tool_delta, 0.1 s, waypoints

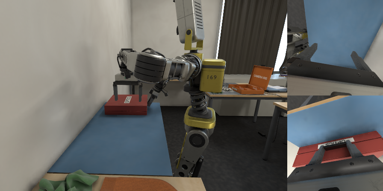R 45 420 1214, -47 88 1, -4 0 -100, 70. L -77 234 748, 0 100 0, -99 0 13, 110. Base. Camera 466, 0 28 96, 100 0 0

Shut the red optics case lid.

R503501503500500500494 L500500500500500499500 B500500500
